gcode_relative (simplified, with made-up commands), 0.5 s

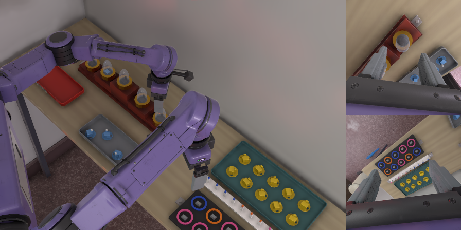R 519 -212 415, 0 0 -100, 0 100 0, 94. L 598 198 146, 0 0 -100, -51 -86 0, 62. Base. Camera 260 -685 1323, 24 55 -80, 94 -35 5

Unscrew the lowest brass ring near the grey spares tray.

T2 G91 G1 X1.5 Y0.4 Z-44.1 A0.0 B0.0 C0.4 S62.0
